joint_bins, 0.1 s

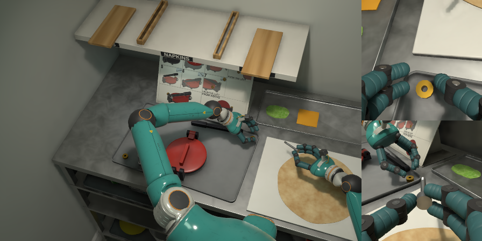R joints 50 31 -28 98 81 -46 59, 537 47 117, 32 91 -28, 95 -33 1, 8, tips 0 -13 146, 12 11 147, -12 13 147. L joints 86 80 -91 95 -50 29 -153, 566 248 51, 41 -57 -71, -90 -39 -21, 26, tips 0 22 145, 12 -21 146, -12 -21 147. Torso joints 474. Base. Camera -335 -152 1374, 47 41 -78, 58 -81 -7

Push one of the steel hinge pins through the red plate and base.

128 128 128 128 128 128 128 0 128 128 128 128 128 128 128 128 128 125 126 129 127 128 126 126 54 128 128 128 128 128 128 128 128 128 128 128 128 128
